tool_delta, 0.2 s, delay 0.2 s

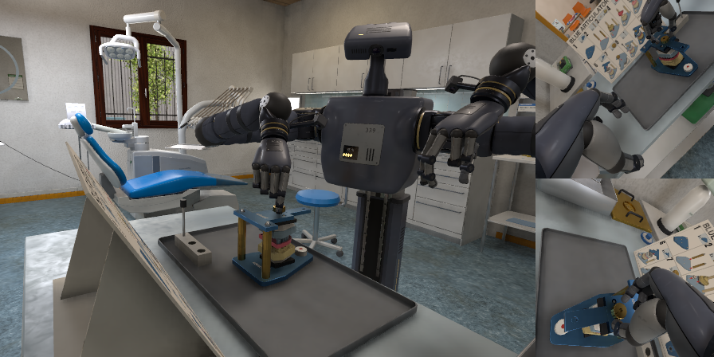R 30 187 655, 0 100 0, -3 0 -100, 17, tips 15 25 124, 15 69 125, 6 43 74, -10 40 66, -22 41 58. L 320 103 567, 0 100 0, 93 0 36, 68, tips 15 -5 125, 24 -88 125, 6 -88 126, -10 -40 66, -22 -39 59. Camera 330, 1 20 98, 100 -3 0

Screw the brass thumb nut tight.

R500500496500500500501t500500500i500500500m500500500r500500500l501498501 L500500500500500500501t500500500i500500500m500499500r500500500l500500499
